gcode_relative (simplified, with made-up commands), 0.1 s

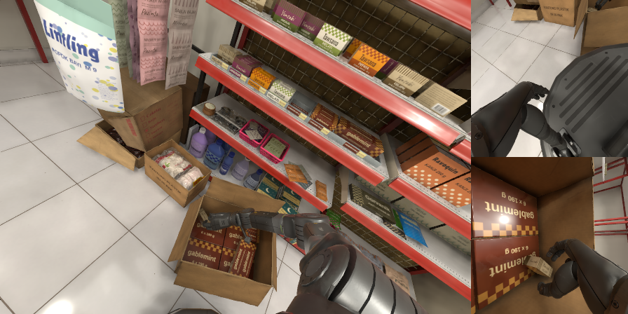R 398 -449 193, 47 -26 -84, 29 95 -13, 56, tips 15 12 124, 24 84 125, 6 82 125, -10 40 66, -21 39 60. L 170 131 304, -35 -13 -93, -91 28 31, 96, tips 15 12 123, 21 -106 124, 4 -106 125, -13 -107 122, -28 -104 102. Base. Head -48 29. Camera 287 -69 1048, 30 -65 -70, -66 -67 34

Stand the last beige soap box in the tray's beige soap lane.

T1 G91 G1 X4.1 Y2.0 Z2.1 A0.4 B0.0 C-0.1 S51.1
T1 M100 (thumb) -0.2 -5.1 0.0
T1 M100 (ring) -1.0 0.1 1.4
